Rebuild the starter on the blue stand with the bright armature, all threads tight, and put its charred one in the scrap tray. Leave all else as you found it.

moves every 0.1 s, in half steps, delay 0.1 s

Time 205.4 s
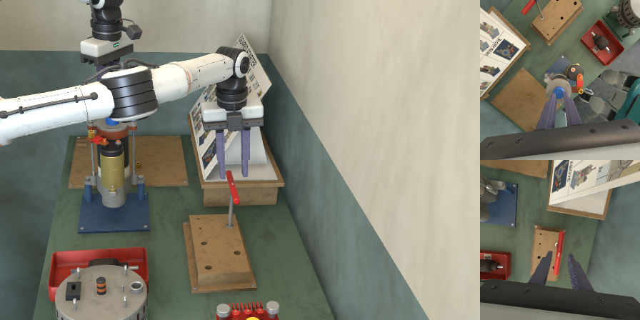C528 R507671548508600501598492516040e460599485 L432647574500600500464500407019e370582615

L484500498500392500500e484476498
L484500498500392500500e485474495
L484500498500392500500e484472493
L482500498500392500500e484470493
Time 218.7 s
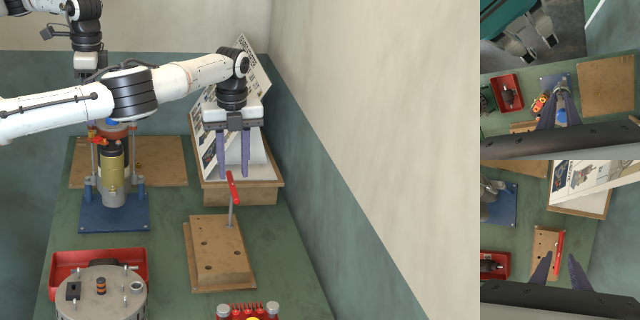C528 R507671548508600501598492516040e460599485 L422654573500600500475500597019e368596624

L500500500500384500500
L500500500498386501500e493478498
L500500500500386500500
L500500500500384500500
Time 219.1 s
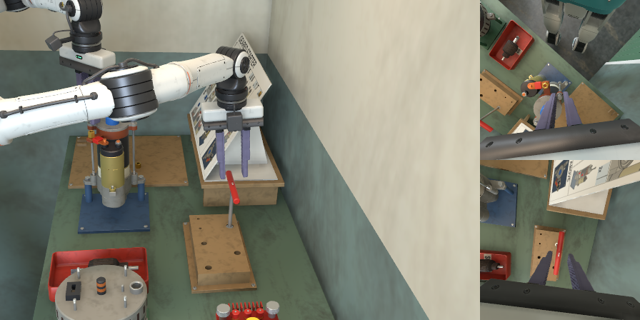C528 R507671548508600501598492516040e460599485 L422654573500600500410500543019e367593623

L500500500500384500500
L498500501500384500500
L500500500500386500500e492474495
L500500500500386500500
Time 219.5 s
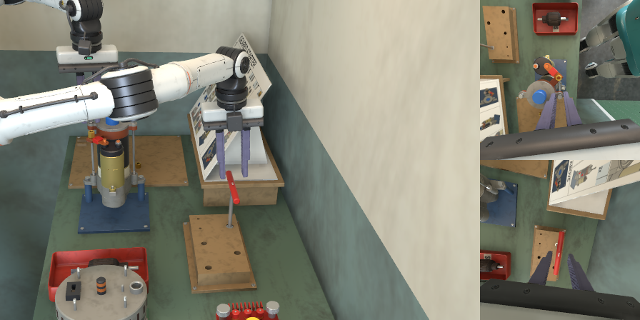C528 R507671548508600501598492516040e460599485 L422654573500600500409500458019e366589623

L500498500500384500500
L500500500500384500500
L500500500500386500500
L499500498500386500500e493470488
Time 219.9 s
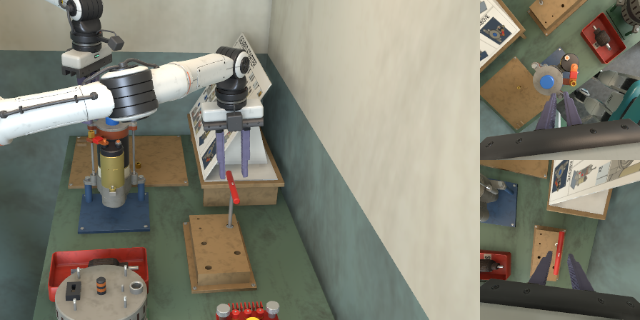C528 R507671548508600501598492516040e460599485 L422654573500600500474500403019e364583621

L500500500502384499500
L500500500502384499500
L500500500500386500500
L500500500500386500500
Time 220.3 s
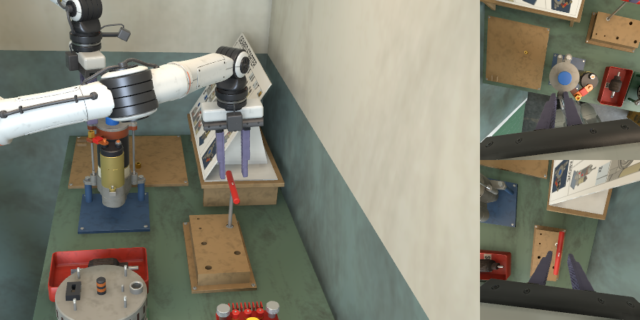C528 R507671548508600501598492516040e460599485 L422654573500600500558500418019e363577618

L500500500500384500500e493466477
L500498500500392500481
L500498500500434500500
hold
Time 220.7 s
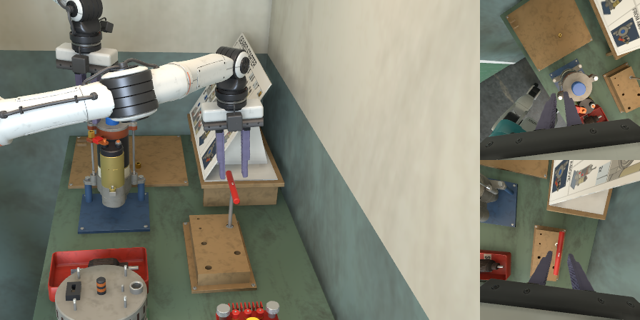C528 R507671548508600501598492516040e460599485 L422654573500600500599500489019e361570614

L500500500500496500500
L500500500
hold
L500500500500510500500
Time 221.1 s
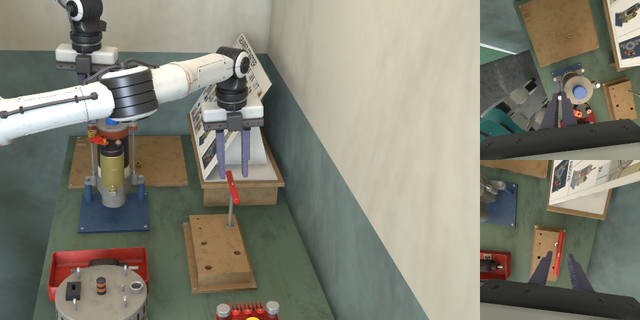C528 R507671548508600501598492516040e460599485 L422654573500600500600500500009e361570614

L500500500501550502500
L500500500500592500500
L500500500498610501500
L498500501498614501500
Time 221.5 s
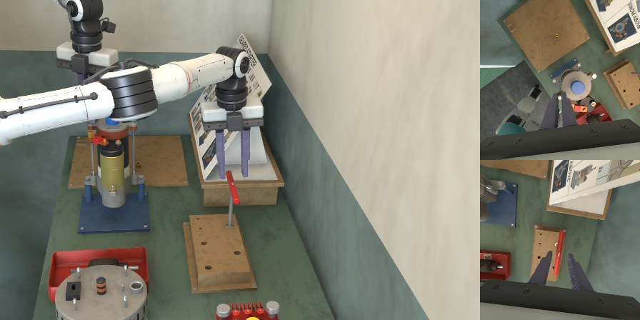C528 R507671548508600501598492516040e460599485 L422654573500600500593500464009e362573616

L498500501500616500500
L498500501500616500500e505524513
L498500501498614501500
L498500501500614500500
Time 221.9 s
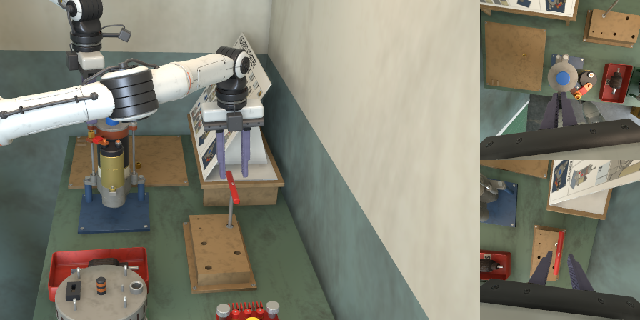C528 R507671548508600501598492516040e460599485 L422654573500600500532500405009e364579619

L498500501500616500500
L498500501498616501500
L498500501498614501500e505520507
L498500501500614500500
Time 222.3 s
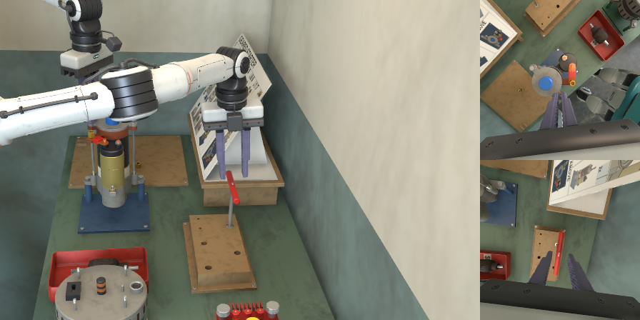C528 R507671548508600501598492516040e460599485 L422654573500600500448500414009e365586622

L498500501500616500500
L498500501500616500500
L498500501500614500500
L498500501500614500500e505516502
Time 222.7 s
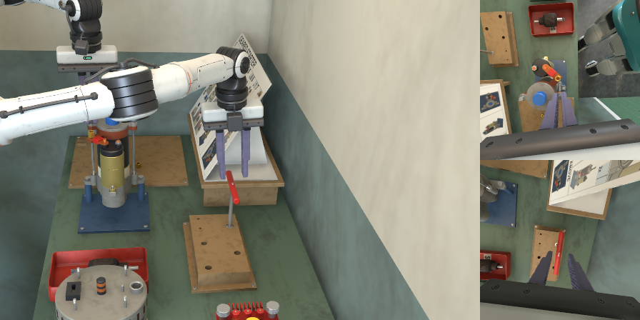C528 R507671548508600501598492516040e460599485 L422654573500600500401500484009e366590623

L498500501500616500500
L500500500500616500500
L500500500500616500500
L500500500500616500500
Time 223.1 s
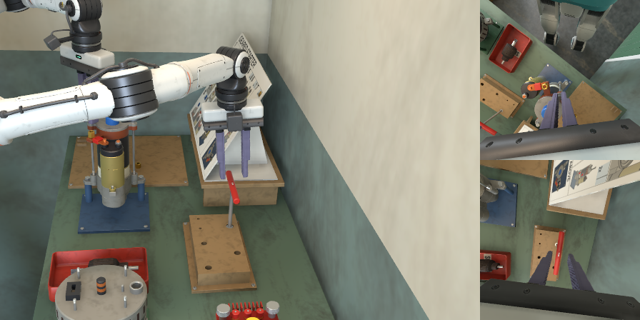C528 R507671548508600501598492516040e460599485 L422654573500600500425500566009e367594624

L500500500500614500500e503512501
L500500500500614500500
L500500500500616500500
L500500500500608500500
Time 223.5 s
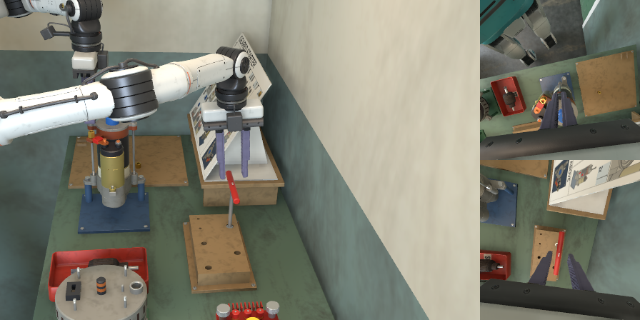C528 R507671548508600501598492516040e460599485 L422654573500600500501500600009e368598624

L500500500500566500500
L500500500500524500500
hold
hold
